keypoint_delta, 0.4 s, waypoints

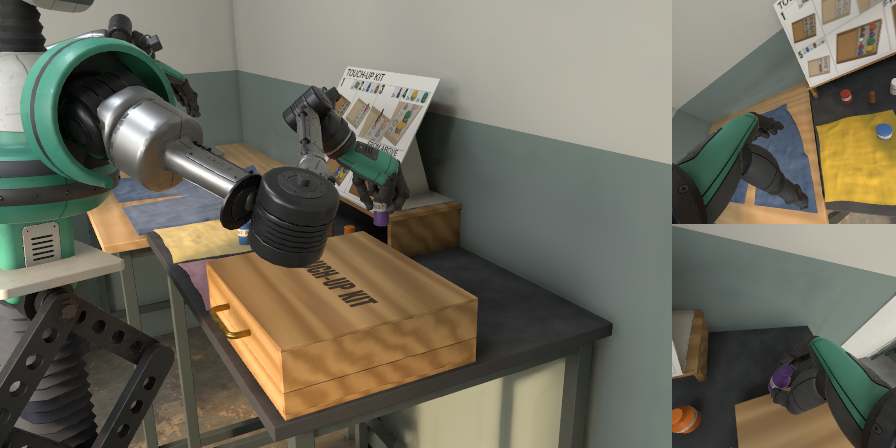R 69 332 1115, 8 94 33, 98 -1 -21, 21, tips 15 27 124, 24 63 126, 6 64 125, -10 43 56, -22 42 51. L -384 226 1534, 0 100 0, -67 0 -74, 96, tips 15 12 123, 21 -106 124, 4 -106 125, -13 -107 122, -28 -104 102. Base. Camera 509, -1 31 95, 100 3 0

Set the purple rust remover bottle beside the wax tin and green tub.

R362506565491499492463500512t501512497i499493498m500496499r500499500l501500500 L500500500 B500500500
